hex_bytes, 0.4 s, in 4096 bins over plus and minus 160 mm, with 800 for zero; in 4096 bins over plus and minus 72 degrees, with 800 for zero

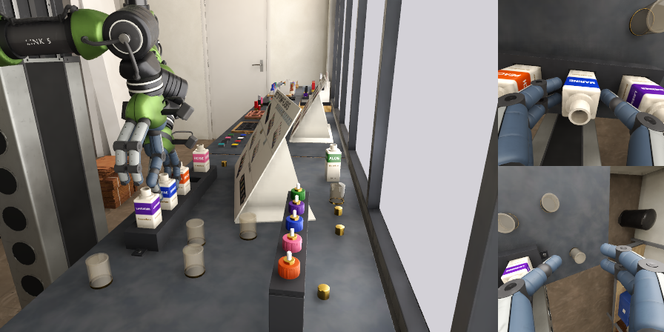R -187 196 540, -7 90 -42, -17 -43 -89, 52, tips 0 -35 145, 12 34 146, -12 34 146. L -203 295 731, 0 100 2, -18 2 -98, 50, tips 0 34 146, 12 -33 147, -12 -33 147. Base. Camera 377, -1 32 95, 100 2 0

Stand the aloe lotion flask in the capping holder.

80080080080080080096F8008008008008008008008008008497FA68B7F380A7F99448008197FF8007E78008007EA800800800800
